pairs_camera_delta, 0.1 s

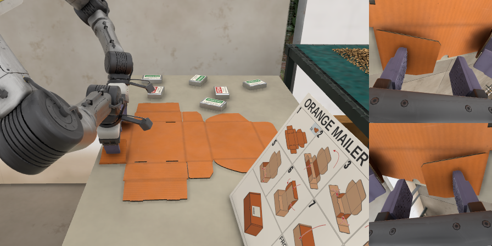R -200 45 989, -3 58 81, 5 81 -58, 62. L -206 -17 1107, 2 100 -2, 4 -2 -100, 65. Base. Camera 539, 1 -89 -46

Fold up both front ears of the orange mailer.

R: position x=+11 y=-6 z=-37 rotation rx=-11.7 ry=+0.1 rz=-0.4 grip=-1 | L: position x=+7 y=-34 z=+18 rotation rx=+12.4 ry=-0.2 rz=+0.5 | base forward=+0 left=+0 turn_left=+0.0
